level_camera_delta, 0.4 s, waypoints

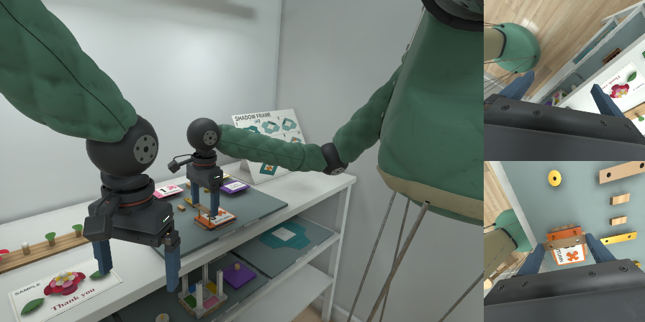R -96 370 713, 0 100 0, -69 0 73, 80. L -154 306 360, 0 100 1, -96 0 27, 110. Base. Camera 442, 1 31 95, 100 -3 0

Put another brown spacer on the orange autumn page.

R500511500500500500494 L500500500 B500500500
